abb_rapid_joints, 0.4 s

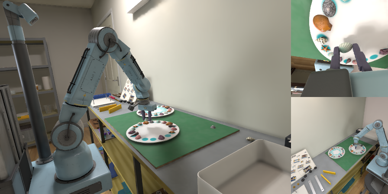R joints 9 23 26 121 -28 45 -10, 463 90 917, 0 0 -100, 45 -90 0, 31. Torso joints 466. Camera 58 -699 1221, 46 86 -20, 87 -49 -9
MoveAbsJ [8.6,23.4,26.3,120.7,-27.8,45.5,-10.0], vmax, fine, tool0;
g_MoveTo 30.7;
Set_torso [466.5];

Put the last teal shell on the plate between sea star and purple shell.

MoveAbsJ [20.0,24.8,21.8,119.8,-26.3,44.0,-16.5], vmax, fine, tool0;
g_MoveTo 21.0;
